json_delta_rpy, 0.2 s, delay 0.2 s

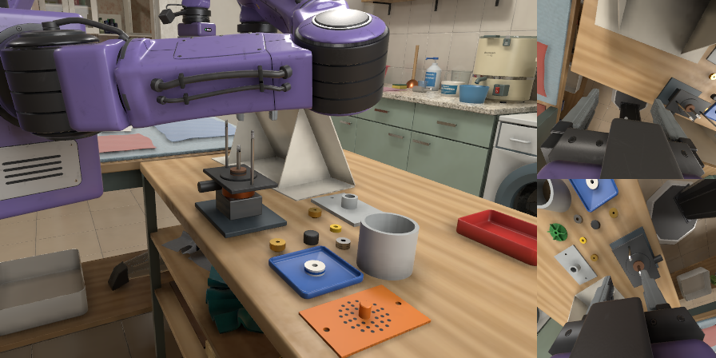R 419 -157 216, 0 -1 -100, -86 51 -1, 50. L 490 145 259, 0 0 -100, 0 -100 0, 94. Base. Camera -65 -711 328, 65 70 -31, 74 -68 2

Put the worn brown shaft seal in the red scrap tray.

{"right": {"position": {"x": 0.1, "y": 2.0, "z": -17.8}}}
